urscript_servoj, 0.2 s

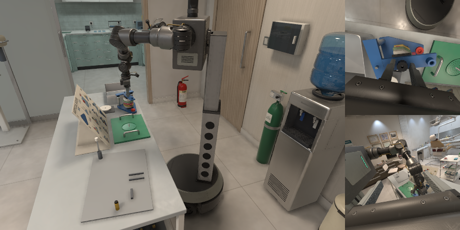R joints 33 60 -10 116 -54 47 -111, 434 -243 514, -2 100 -7, 100 2 -2, 110. L joints 91 -8 -131 77 -49 9 -155, 513 9 134, 0 0 -100, -45 90 0, 38. Torso joints 894. Base. Camera -125 1345 749, 19 -85 -48, -98 -22 0
servoj([0.5834, 1.0401, -0.1734, 2.0161, -0.9482, 0.8248, -1.9364]) # right
rq_move(0) # right
servoj([1.5850, -0.1425, -2.2931, 1.3513, -0.8625, 0.1574, -2.7040]) # left
rq_move(167) # left
set_torso([0.894])
set_base([0.000, 0.000, 0.0000])

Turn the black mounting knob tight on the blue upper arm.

servoj([0.5836, 1.0399, -0.1742, 2.0154, -0.9484, 0.8248, -1.9373]) # right
servoj([1.5648, -0.1296, -2.2517, 1.3381, -0.9050, 0.1392, -2.5413]) # left
set_base([0.000, 0.000, -0.0004])
